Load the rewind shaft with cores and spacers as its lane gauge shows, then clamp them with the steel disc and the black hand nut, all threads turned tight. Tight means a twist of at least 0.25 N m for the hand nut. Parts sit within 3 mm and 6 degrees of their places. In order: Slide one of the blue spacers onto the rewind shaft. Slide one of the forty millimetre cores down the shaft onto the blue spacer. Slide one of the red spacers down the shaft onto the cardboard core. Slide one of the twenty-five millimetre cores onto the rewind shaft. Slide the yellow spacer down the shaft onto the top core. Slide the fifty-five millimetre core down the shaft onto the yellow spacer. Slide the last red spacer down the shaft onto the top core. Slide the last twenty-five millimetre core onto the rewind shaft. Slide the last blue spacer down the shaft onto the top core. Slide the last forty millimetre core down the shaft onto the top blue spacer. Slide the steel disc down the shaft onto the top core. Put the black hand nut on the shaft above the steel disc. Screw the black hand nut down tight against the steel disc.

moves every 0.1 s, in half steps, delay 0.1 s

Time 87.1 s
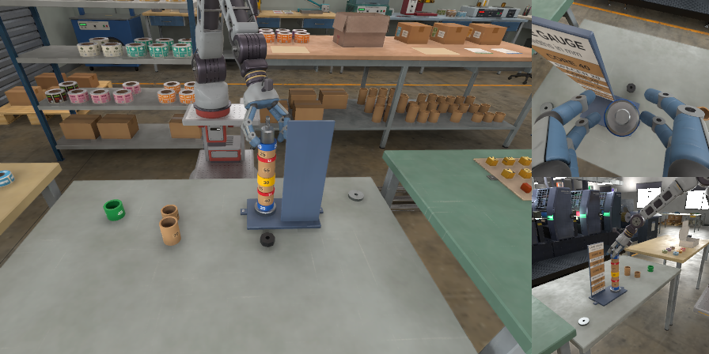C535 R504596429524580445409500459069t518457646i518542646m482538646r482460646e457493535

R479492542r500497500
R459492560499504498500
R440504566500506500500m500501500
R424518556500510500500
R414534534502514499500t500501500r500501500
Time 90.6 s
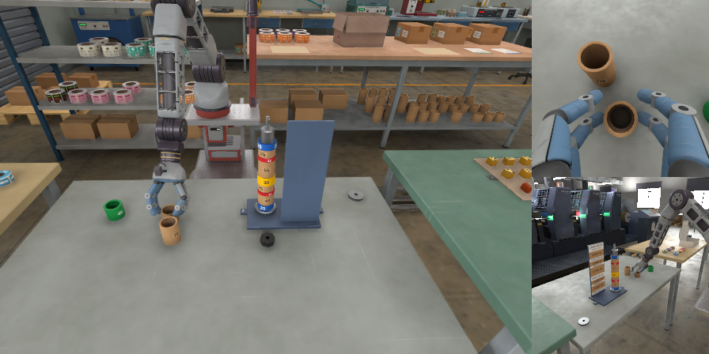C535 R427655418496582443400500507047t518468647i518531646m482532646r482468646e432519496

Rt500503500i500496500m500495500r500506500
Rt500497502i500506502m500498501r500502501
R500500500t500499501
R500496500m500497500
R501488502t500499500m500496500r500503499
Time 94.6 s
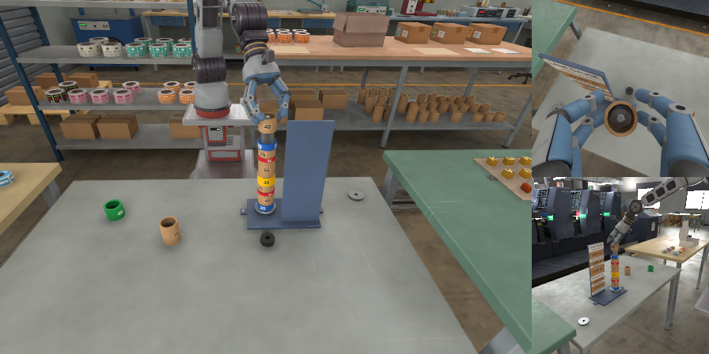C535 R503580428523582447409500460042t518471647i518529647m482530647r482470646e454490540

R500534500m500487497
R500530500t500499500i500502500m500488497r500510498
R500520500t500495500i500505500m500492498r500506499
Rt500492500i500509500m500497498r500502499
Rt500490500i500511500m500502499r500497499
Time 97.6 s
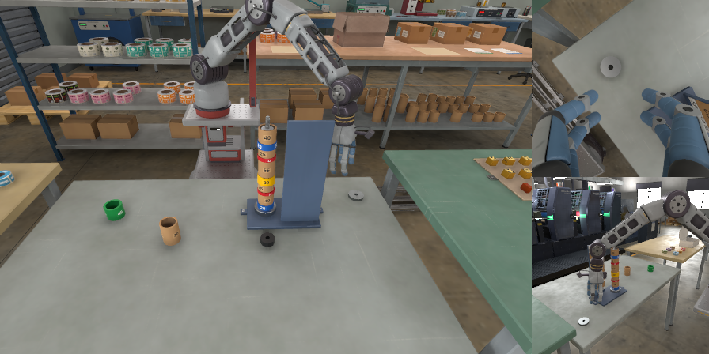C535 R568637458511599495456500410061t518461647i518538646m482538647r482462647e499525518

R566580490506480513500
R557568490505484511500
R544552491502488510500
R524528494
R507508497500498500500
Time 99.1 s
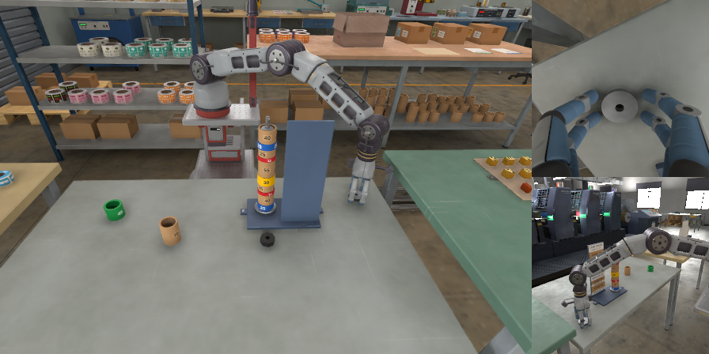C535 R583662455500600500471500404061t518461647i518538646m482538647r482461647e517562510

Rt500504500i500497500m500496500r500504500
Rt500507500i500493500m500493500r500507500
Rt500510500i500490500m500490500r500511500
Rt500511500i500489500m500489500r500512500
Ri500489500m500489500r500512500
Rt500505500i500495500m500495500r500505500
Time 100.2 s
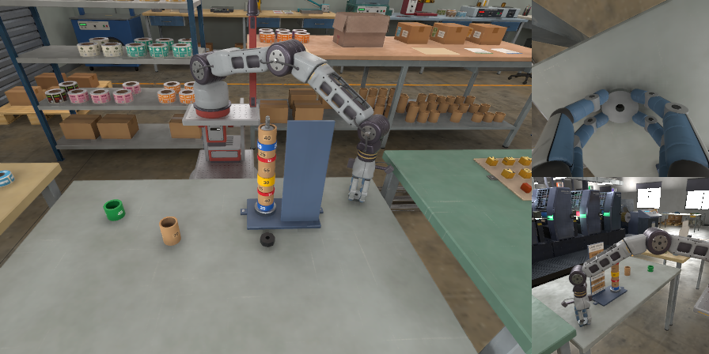C535 R583662455500600500471500404030t519477646i518522646m482525646r482474646e517562510

R487450499500498500500t499529486m500459478r500541478
R467432499500492500500t499527487i500461479m500460479r500540479
R446420498500490500500t498526488i500462480m500460480r500539480
R437416496500488500500
R436418494500488500500i500463481m500461481r500539481
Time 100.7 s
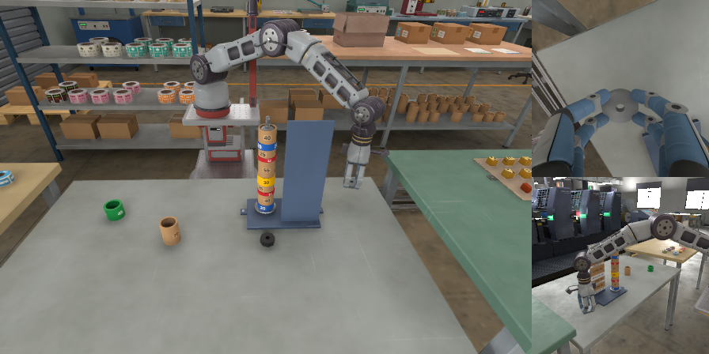C535 R574646454500600500476500403028t520479645i518522646m482524646r482476646e511547512

R435418492501488502500
R437416491501486502500
R438418488501486502500
R438416488500488500500
R438418488500488500500t499525489m501462482r501538481
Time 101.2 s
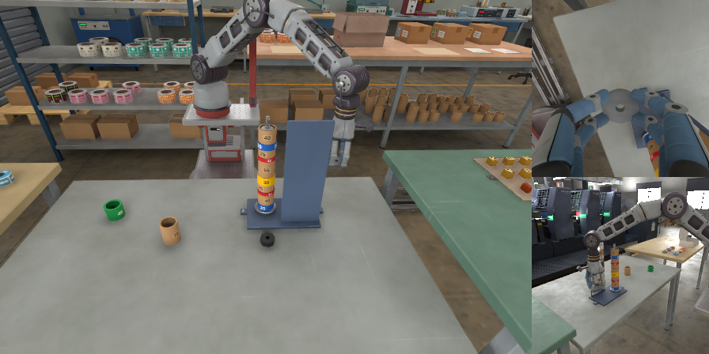C535 R557623452500600500489500401028t519479645i518522646m482524646r482476646e498527515

R439416486501488502500
R440416483501488502500m501462482r501538481
R441416485500488500500i501464481m501462482r501538481
R441416485500488500500t498525489i501464481m501462482r501538481
R440418483501488502500
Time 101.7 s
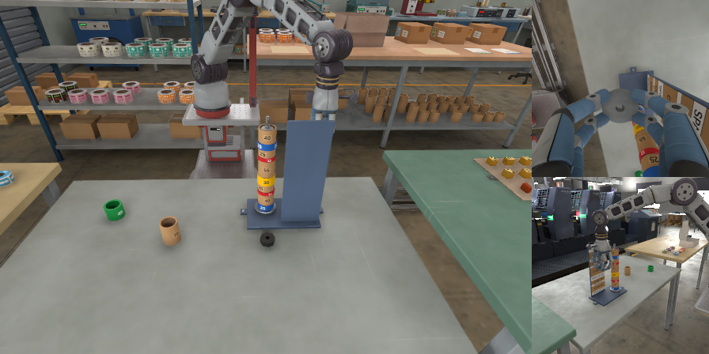C535 R540601448501600500500500400028t520479645i518522646m482524646r482476646e485513518

R436418480501490502500
R434422479501490502500
R429428479500490500500
R425436474500492500500
R419444471501494502500
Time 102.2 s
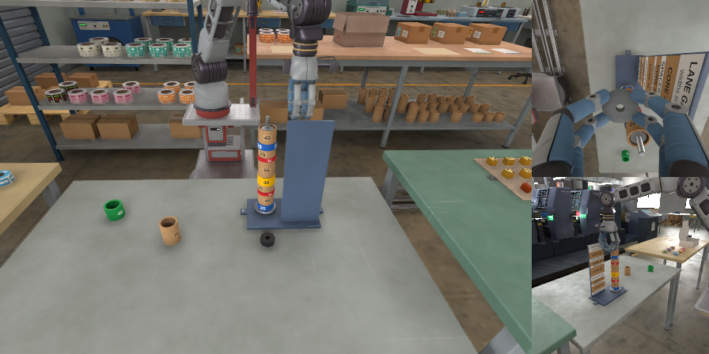C535 R524581443500600500510500400028t519479645i518522645m482524646r482476646e473505521

R413458467
R409478464i501463481m501462482r501538481
R412494465500502500500
R430506470500504500500i501463481m501462482r501538481
R453512477498504501500i501463481m501462482r501538481
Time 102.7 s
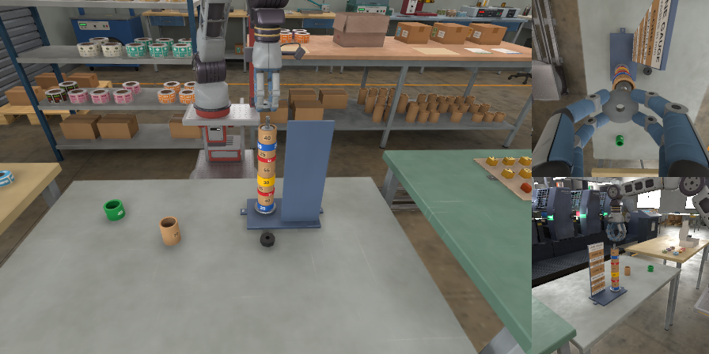C535 R501573433500600500512500401028t519479645i518522646m482524646r482476646e463503519

R477510488i501463481m501462482r501538481
Ri501463481m501462482r501538481
Ri501463481m501462482r501538481
Ri501463481m501462482r501538481
Ri502463481m502462482r502538481
Ri502463481m502462482r502538481
Ri502463481m502462482r502538481
R500500500i502463481m502462482r502538481
Ri502463481m502462482r502538481
Ri502463481m502462482r502538481
R504500500i502463481m502462482r502538481
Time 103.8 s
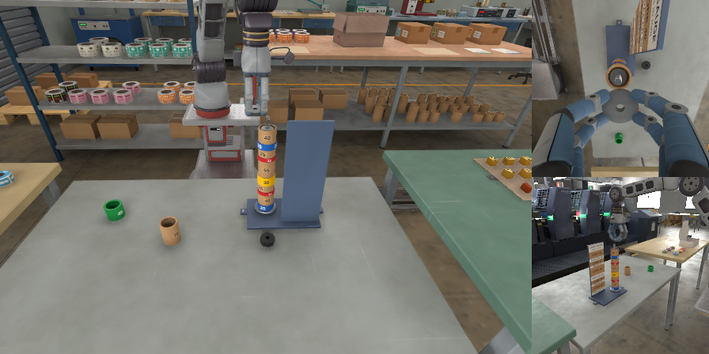C535 R495574430500600500510500401028t519479645i518522646m482524646r482476646e460503518

R523502503500496500500i502463481m502462482r502538481
R543504507502492499500i502463481m502462482r502538481
R540506506i502463481m502462482r502538481
R526508504500496500500i502463481m502462482r502538481
R512510503i502463481m502462482r502538481
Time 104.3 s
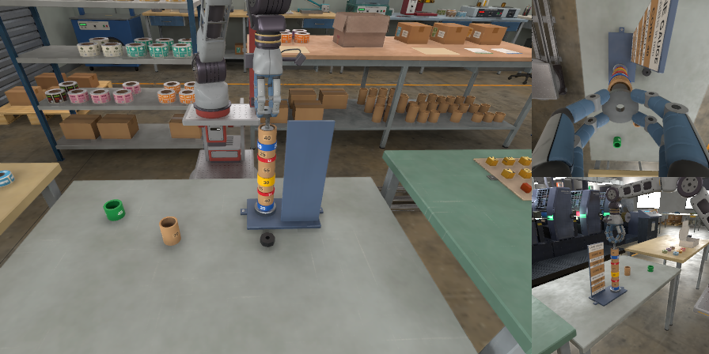C535 R502576431500600500514500401028t519479645i518522646m482524646r482476646e464504517

R504512500i502463481m502462482r502538481
R499512498i502463481m502462482r502538481
R500510500i502463481m502462482r502538481
Ri502463481m502462482r502538481
Ri502463481m502462482r502538481
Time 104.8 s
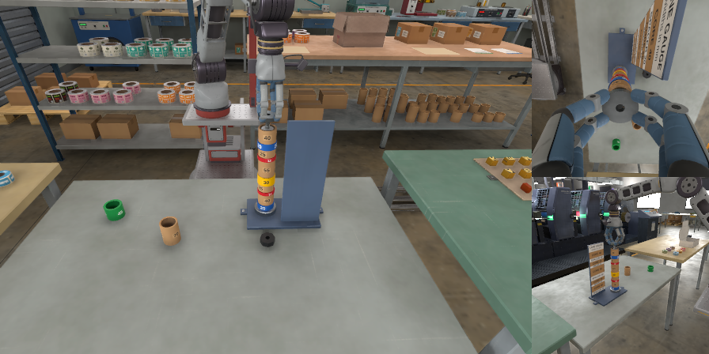C535 R503579432500600500515500401028t519479645i518522646m482524646r482476646e464505517

Ri502463481m502462482r502538481
Ri502463481m502462482r502538481
R500502500t499519493i502471487m502470488r502530487
R500514500t499507498i501489497m501489497r501511497
R500524500t500499500i500500501m500500501r500500501
R500528500t500501500i500499500m500499500r500501500
R498526501t500501499i500499499m500499499
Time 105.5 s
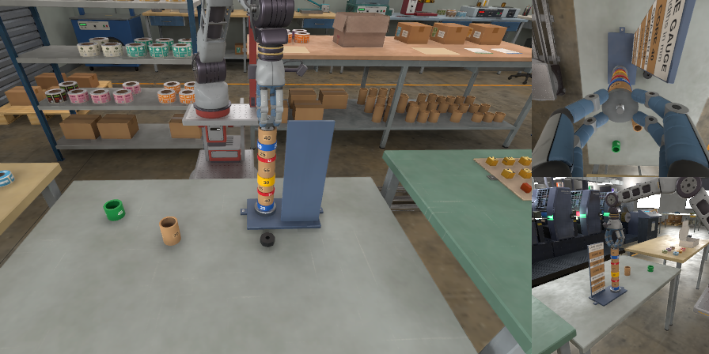C535 R503582432500600500515500401032t520476646i518524647m482526647r482473647e465505517

R500516500t500501499i500499499m500499499r500501499
R500506500t500499499i500501499m500501499r500499499
Rt499494500i500506500m500505500r500495500
Rt499488501i500512500m500510500r500490500
Rt499488501i500513500m500511500r500490500
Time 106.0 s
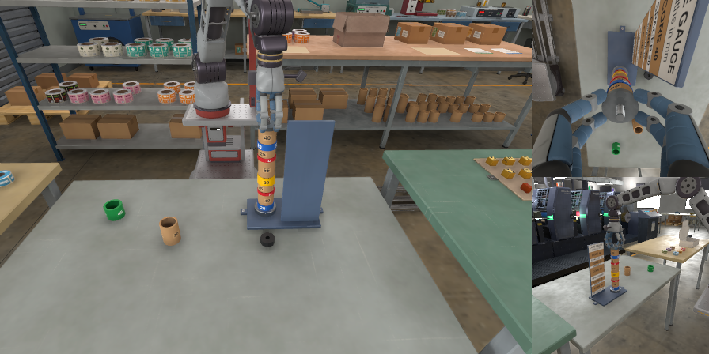C535 R503585432500600500515500401039t519472646i518528646m482530646r482470646e465506516

Rt499494500i500507500m500505500r500495500
R500494500t500499500i500501500r500499500
R499470498t500501500
R499448492501500497500i500499501m500499501
R493450459501504487500
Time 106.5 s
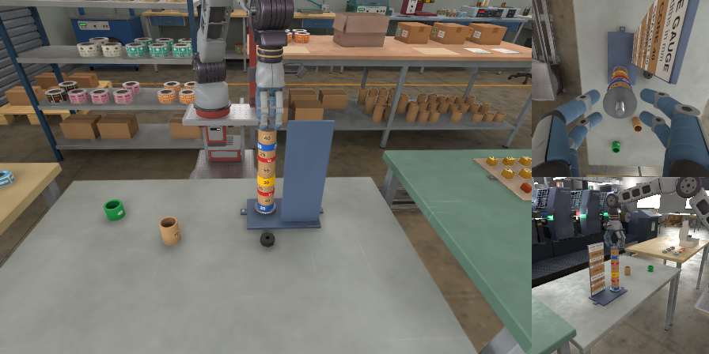C535 R503581431500600500515500401056t519464646i518536646m482536646r482464646e465505516

R488470424502508475500
R486498405504510470500
R492520403503512468500t500501501i500498500m500498500r500501501
R492546409501516467500t500502500i500496499m500496499r500503500
R493566420500518470500t500510498i500485497m500485497r500514498
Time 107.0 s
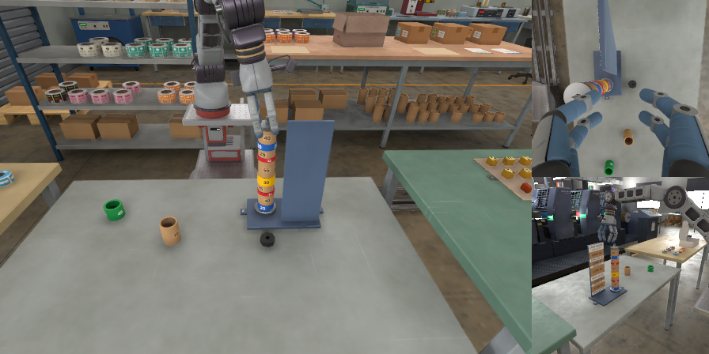C535 R501577412521598502508501400055t519465646i518535647m482536647r482464646e460517501

R494584437499518474500t500501500i500499500m500499500r500502500
R497598453499518478500
R500600470497518484500
R504606479496518486500
R506604489498518490500
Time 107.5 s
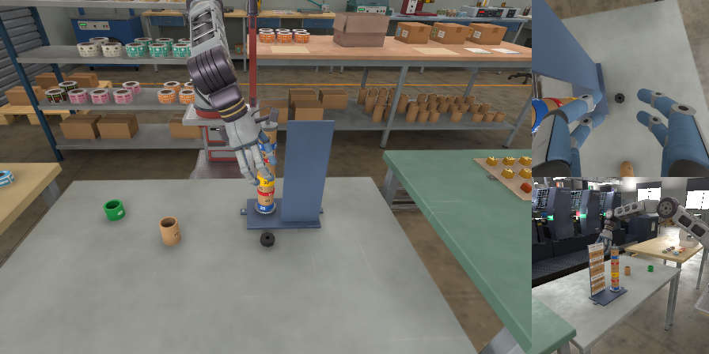C535 R501603396544590496489501401050t519467647i518532647m482533647r482467647e455530490

R508608494499518492500i500501500
R512606501498516495500
R511606506498516496500
R513604510498516496500
R511600510497516499500
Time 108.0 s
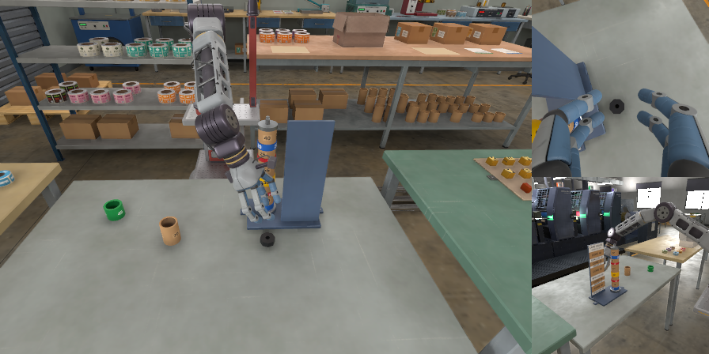C535 R504632395548587487473501404051t519467647i518533647m482533647r482467647e456535486

R511586510498512501500
R509566509500508500500
R505536506500506500500
hold
hold
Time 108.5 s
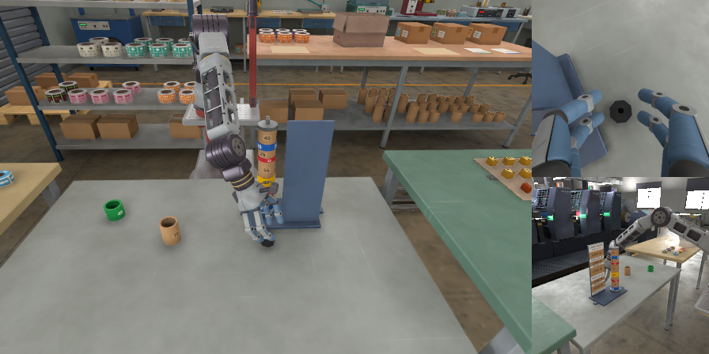C535 R506649397547587483465500406051t519467647i518533647m482533647r482467647e459541484

hold
R505520498
R511538495
R509540496
R503524497t500502500i500498500m500498500r500502500
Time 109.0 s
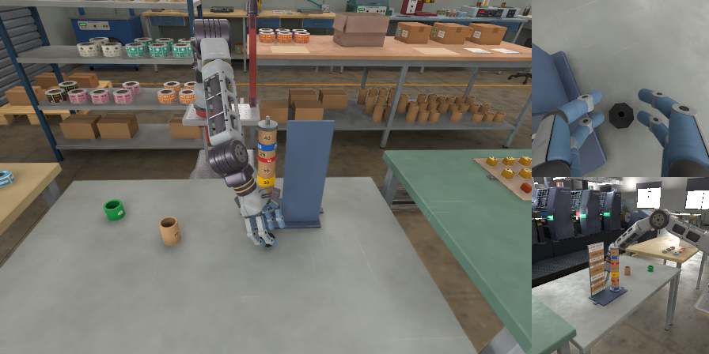C535 R508655397546587483465500406051t519467647i518533647m482533647r482467647e460544482

R500516500t500505500i500495500m500495500r500505500
R500508500t500505500
R500506500t500505500i500495500m500495500r500505500
Rt500505500i500495500m500495500r500505500
Rt500508498i500489497m500489497r500511497
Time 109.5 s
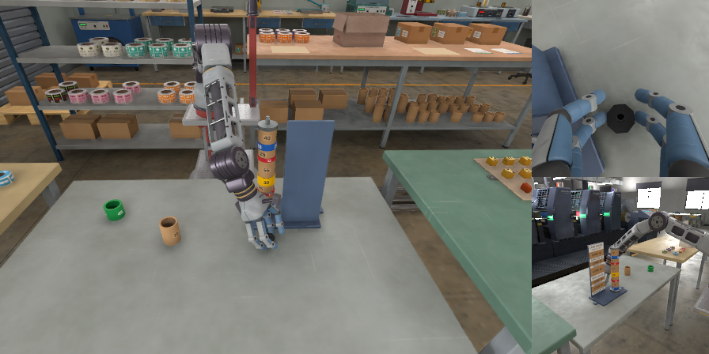C535 R508658396546587482465500406039t519473647i518528647m482528647r482472647e461547481

Rt500517494i500476491m500475491r500525491
Rt500521491i500470487m500467486r500533486
Rt500494502i500508503m500498500r500502500
Rm500499501r500501501
R500496500r500502501
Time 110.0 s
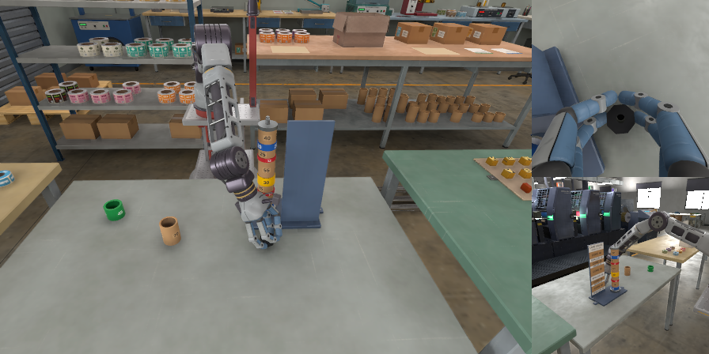C535 R508658396546587482465500406011t519484644i518511642m482526646r482474646e461547481

R498488501m500497500
R494468501m500496500r500504500
R487446501m500495499r500505499
R473424508500498500500
R457410513
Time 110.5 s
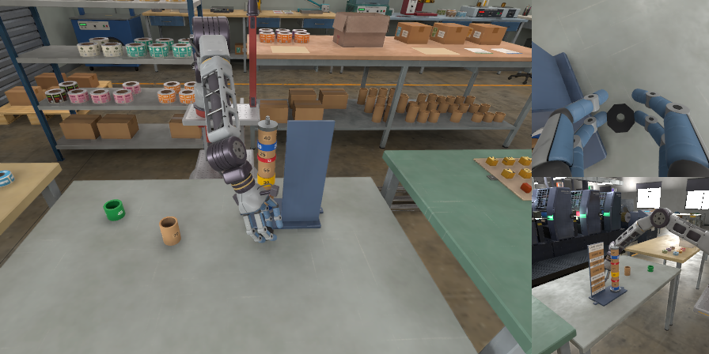C535 R506651397547587482465500407033t519476646i518524646m482527647r482473648e459543483

R452404515m500494498r500506498
R450406516500498500500
R451404518
R454402520502496499500m500493499r500507498
R460402524502496499500
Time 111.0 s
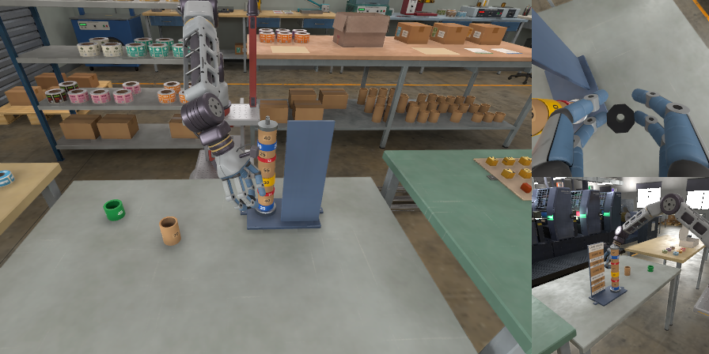C535 R494626400547587482466499406033t519476646i518524646m482526647r482473647e451525492

R461402526500496500500
R467402530500496500500m500492498r500508498
R473402534503494501500
R482402539503492501500m500491498
R494402544500490500500
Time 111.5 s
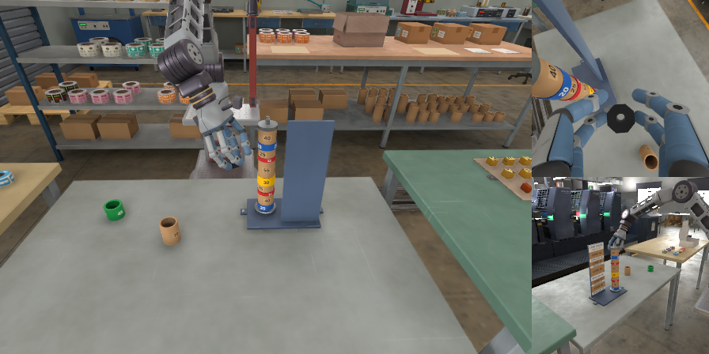C535 R483596409548587485471500404033t519476646i518524646m482526647r482474647e445510505

R510408552500488500500r500509497
R525416557500486500500m500491497
R543430562500484500500m500490497
R552442562502484499500r500510498
R552462551503486501500m500490497
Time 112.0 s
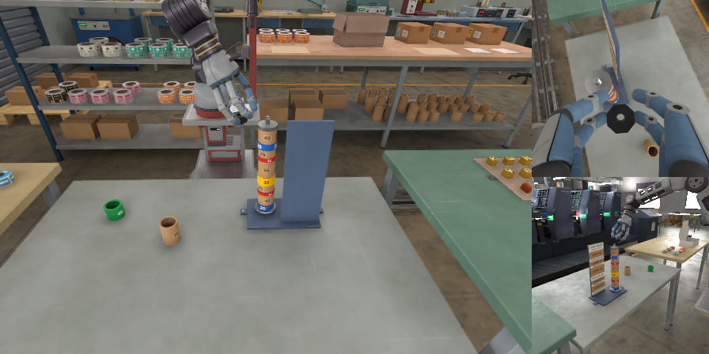C535 R488575423549586490481499402033t519476646i518524646m482526647r482474646e445499520

R541480537500488500500
R523492518500494500500m500489497
Rr500512497
hold
hold
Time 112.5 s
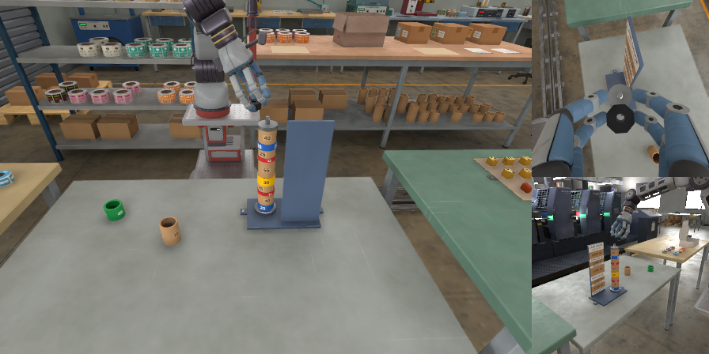C535 R496569432549587495489500401033t519476646i518524646m482526647r482474647e448496526

R500500500r500513497
Rm500489497
Rm500488497
Rr500513497
R504500500
R525502497r500514496
R548504494m500487497
R546508495r500515496
R531508497
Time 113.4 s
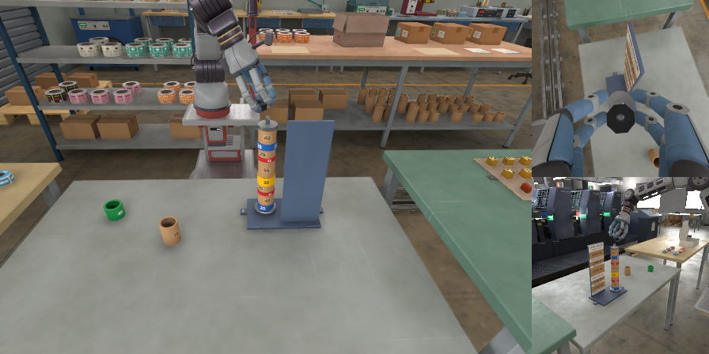C535 R500570432549587495489500401033t519476646i518524646m482526647r482474647e450497525

R517510499m500486497
R506512499r500515496
R500512500
R498512501m500485496
R500508500r500515496
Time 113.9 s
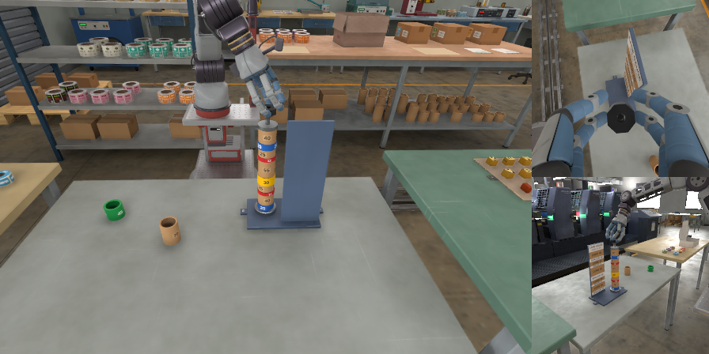C535 R506573431549587495489500401033t519476646i518524646m482526647r482475647e452498523

Rm500484496
hold
Rm500484495
Rr500516495
R500506500m500484495
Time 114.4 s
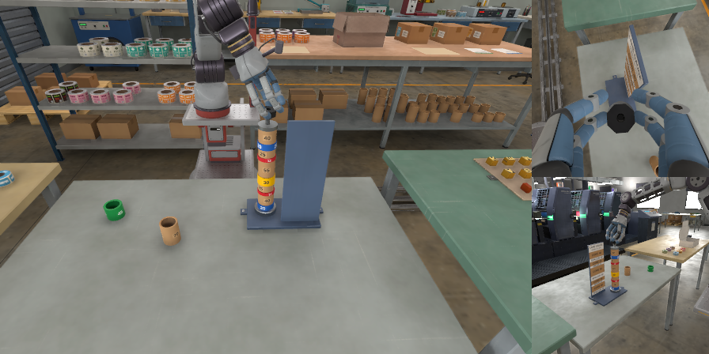C535 R506574431549587495489500401033t519476646i518524646m482526647r482474647e452498523

R500510500
R500512500m500483495r500517495
R500512500
hold
Rm500483494
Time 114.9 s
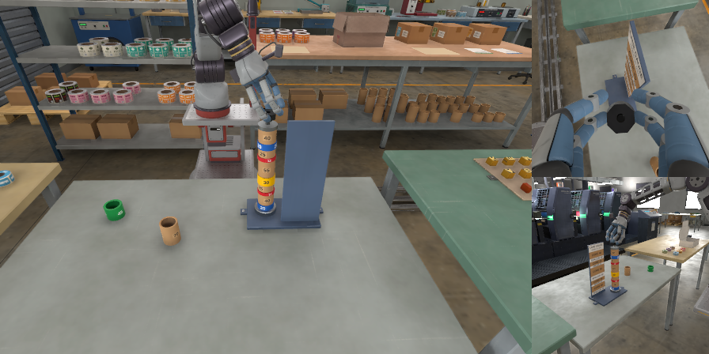C535 R506576431549587495489500401033t519476646i518524646m482526647r482474647e452498523

hold
Rm500483494r500518495
R502500499500502500500
R502502499500514500500m500482494
R501502497499530498500r500518494
R501502497499536498500
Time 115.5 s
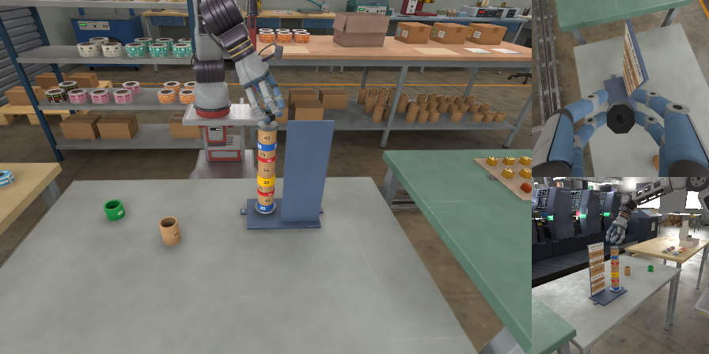C535 R506577431549587493485500401033t519476646i518524646m482525646r482474647e452498523

R499502498500538500500r500519494
R499502498500538500500
R501500497498538501500t500497500i500503500m500484495r500516495
R499500498498538501500t500494500i500506500m500488496r500512496
R499500498499534498500t500492500i500508500m500492496r500509496
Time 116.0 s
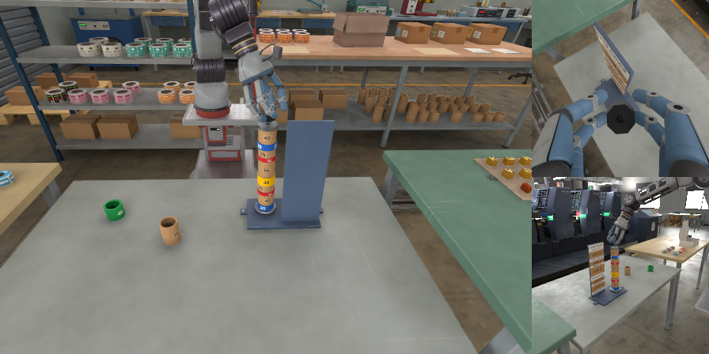C535 R506577430544587476452500412034t519475646i518525646m482526646r482474646e452494531

R499500498499522498500m500493497r500507497
R500500500501508502500m500494497r500506497
R502500499507502510500m500495498r500505498
R505500496514500518500m500495499r500503499
R503502497519496522500m500496499r500502499
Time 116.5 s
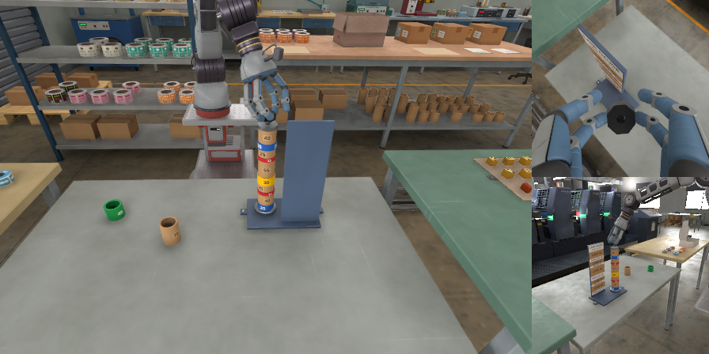C535 R505577429537588471438500421050t519467646i518533646m482527645r482474645e453493532

R502502499520492526500m500497500r500501500
R497504503519486529500m500499500r500500501
R492506506519482529500t500501500i500499500
R491504509519480527500m500499500r500500501
R492504506516478526500m500501500r500499500
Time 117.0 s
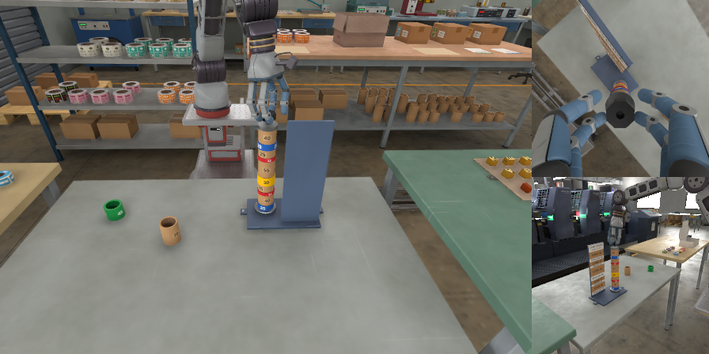C535 R504578430513599492448500415049t519467646i518533646m482527645r482472646e460500522

R493502503509472520500m500503501r500498500
R498502501507462515500m500504501r500496500
R501498502504434509500m500504501
R502502499502406504500
R498500501500394500500
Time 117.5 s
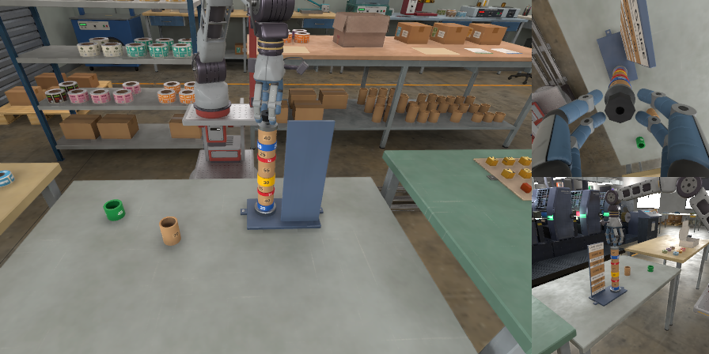C535 R503579431500600500491500400048t519468646i518532646m482531646r482469646e464505517

R500502500500392500500
R500498500500392500500
R500500500501392502500
R500500500501392502500
R500500500500392500500
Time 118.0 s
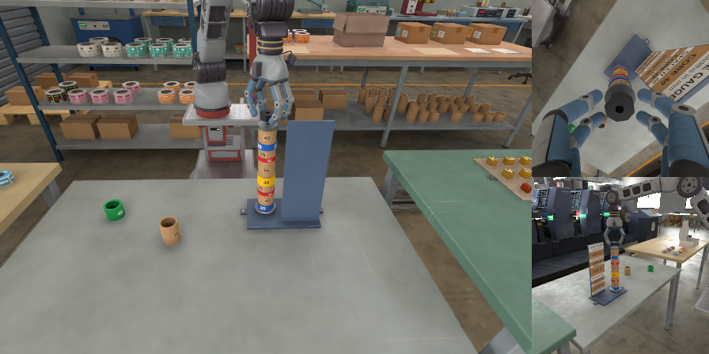C535 R503579431500600500580500440048t519468646i518532646m482532647r482469646e464505517

R500500500500392500500
R500500500501392502500
R500500500501392502500
R500500500502392499500
R500500500502392499500
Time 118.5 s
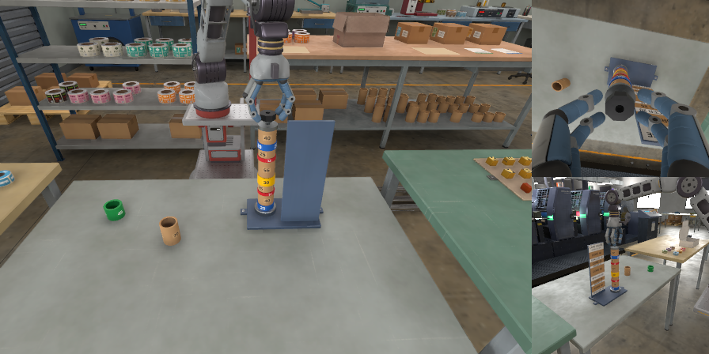C535 R503579432500600500593500536048t519468646i518532646m482532647r482469646e464505517

R500500500501392502500t500501500i500499500m500498500r500501500
R500500500500390500500t500505500i500495500m500495500r500505500
R500500500500390500500t500508500i500492500m500491500r500508500
R500500500500392500500t500510500i500489500m500489500r500510500
R501500502500400500500t500502499i500496499m500496499r500503499
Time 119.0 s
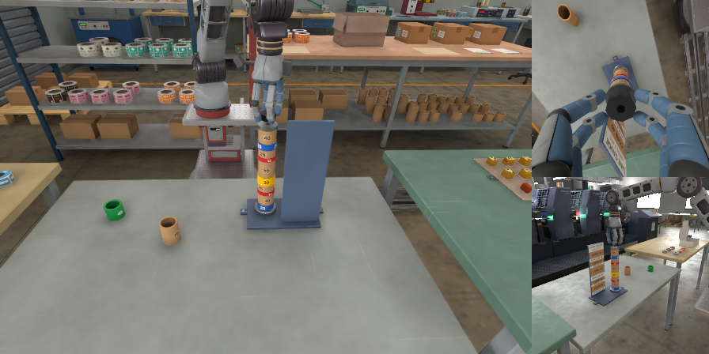C535 R503579431500600500517500599037t519474646i518526646m482525647r482474646e464505517

R500500500500438500500t500512496i500482494m500482494r500518495
R500500500500478500500t500523491i500467485m500468485r500532486
Rt500529486i500460478m500461477r500539478
Rm500463478r500535480
Rt499525488m500464479
Rt499523489i500464480m500465480r500533482
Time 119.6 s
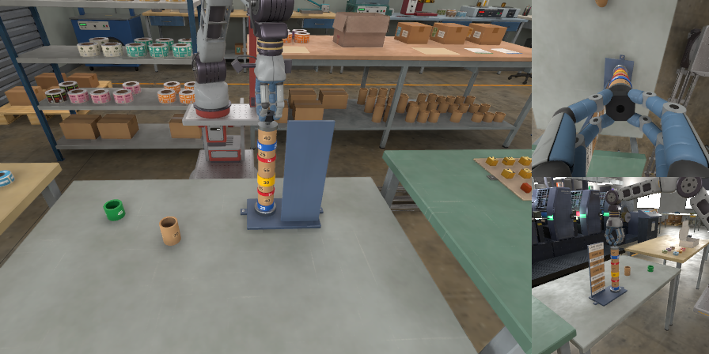C535 R503579432500600500479500598020t520483644i518518645m482516644r482484644e464505517

R499498498498508501500i500465481m500466481r500532482
R499498498498546501500t499522489m500467481r500532483
R500500500500588500500
R500500500500608500500t499522490i500466482m500467482r500531484
R500500500500612500500m500468482r500531483
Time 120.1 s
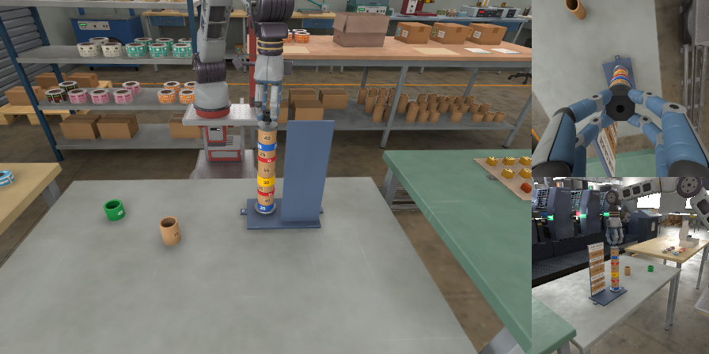C535 R503579432500600500513500599020t519483644i518518645m482516644r482484644e464505517

R500500500500612500500
R500500500500610500500
R500500500500610500500
R500500500498612501500t499522490i500467483m500469483r500530484
R501500502497612499500
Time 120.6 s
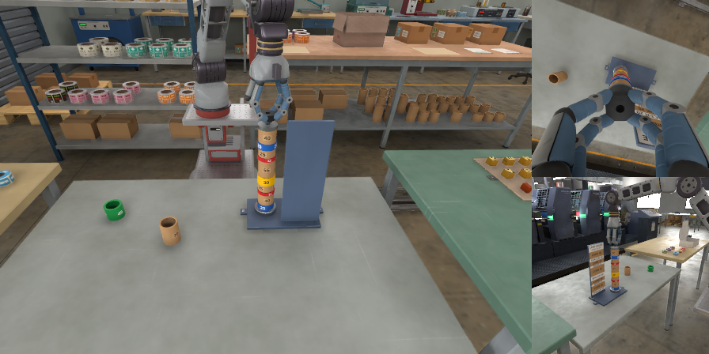C535 R503579431500600500596500529020t519483645i518518645m482516644r482484644e464505517

R501500502499612498500
R501498502499612498500
R501498502500610500500
R503500501500610500500
R503500501499612498500
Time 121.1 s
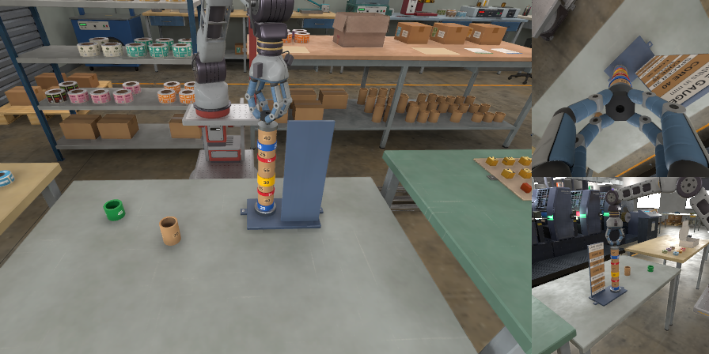C535 R502579431500600500580500439020t519483645i518518645m482516645r482484644e464505517

R503500501499612498500
R503500501500612500500t499521490i501468484m501470484r501530485
R504500500498612501500
R504500500497610499500
R504500498497610499500
